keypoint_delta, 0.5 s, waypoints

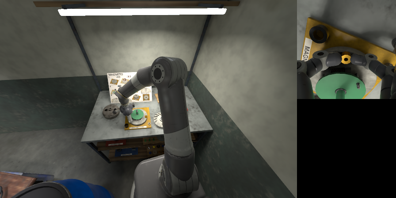R -168 714 486, 0 100 0, -43 0 90, 14, tips 0 -21 157, 30 96 176, 0 17 159, -30 95 176. Camera 752, 0 70 71, 100 0 0

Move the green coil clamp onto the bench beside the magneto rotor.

R500499500502500497498500505t500497500i500500500m500502500r500500500
